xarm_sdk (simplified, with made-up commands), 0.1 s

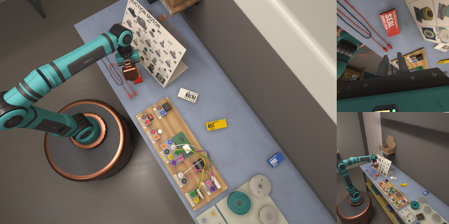R 470 -175 136, -27 -30 -91, 74 -67 0, 25. Base. Camera 184 -614 1268, 19 14 -97, 57 -82 -1
arm.set_servo_cartesian([470.3, -174.7, 136.2, -179.9, 23.8, 47.7])
arm.set_gripper_position(192)
base.move(0.0, 0.0, 0.0)

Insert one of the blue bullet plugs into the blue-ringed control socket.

arm.set_servo_cartesian([512.3, -111.1, 117.3, -179.9, 31.2, 59.2])
base.move(0.0, 0.1, 0.0)
